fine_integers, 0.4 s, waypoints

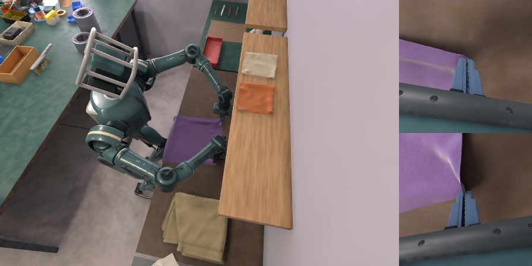R 528 -100 818, -1 0 -100, 100 0 -1, 2. L 529 191 821, 0 0 -100, 100 0 0, 2. Base. Camera 524 -611 1929, -9 52 -85, 99 17 0
52846,-10009,81805,-22146,-22224,77,188,52941,19148,82109,-22252,-22153,5,181,0,0,0

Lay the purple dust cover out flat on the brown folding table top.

57612,-10087,80257,-22046,-22070,-335,391,57709,19087,80556,-22418,-22349,302,388,1,10,7
